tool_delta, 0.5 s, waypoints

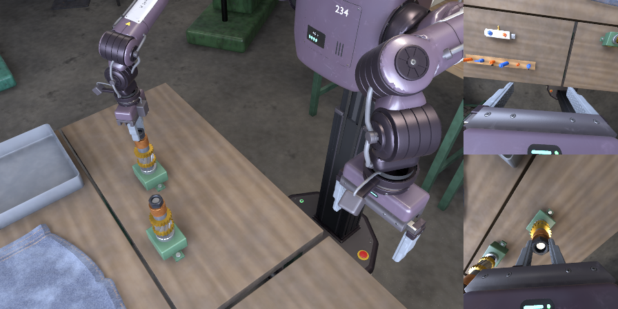R -310 791 862, 0 100 0, 18 0 98, 31. L 195 547 356, 0 100 0, -61 0 79, 110. Base. Camera 993, -3 72 69, 100 4 0

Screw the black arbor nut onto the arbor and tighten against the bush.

R498499501500500621487 L500500499 B500500500
